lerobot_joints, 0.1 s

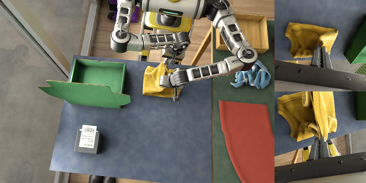R joints 100 -1 -95 111 95 -96 105, 288 31 142, 14 -22 -96, 9 -97 24, 3. L joints 99 30 -100 98 -71 73 -111, 424 44 143, -10 -25 -96, 9 -97 24, 3. Torso joints 379. Base. Camera 809 -20 1220, -29 -6 -96, -20 98 0
{"right_j1.pos": 100.4, "right_j2.pos": -1.5, "right_j3.pos": -95.3, "right_j4.pos": 110.9, "right_j5.pos": 94.7, "right_j6.pos": -96.3, "right_j7.pos": 105.0, "right_grip.pos": 3, "left_j1.pos": 99.3, "left_j2.pos": 29.7, "left_j3.pos": -99.9, "left_j4.pos": 98.0, "left_j5.pos": -71.4, "left_j6.pos": 72.8, "left_j7.pos": -110.6, "left_grip.pos": 3, "t1.pos": 379.5, "forward.pos": 0.0, "left.pos": 0.0, "turn_left.pos": 0.0}

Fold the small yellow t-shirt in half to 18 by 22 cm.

{"right_j1.pos": 98.8, "right_j2.pos": -6.2, "right_j3.pos": -97.4, "right_j4.pos": 106.4, "right_j5.pos": 93.4, "right_j6.pos": -96.1, "right_j7.pos": 104.9, "right_grip.pos": 0, "left_j1.pos": 97.2, "left_j2.pos": 34.0, "left_j3.pos": -100.6, "left_j4.pos": 100.6, "left_j5.pos": -73.3, "left_j6.pos": 70.3, "left_j7.pos": -112.2, "left_grip.pos": 0, "t1.pos": 379.5, "forward.pos": -0.3, "left.pos": 0.0, "turn_left.pos": 0.0}
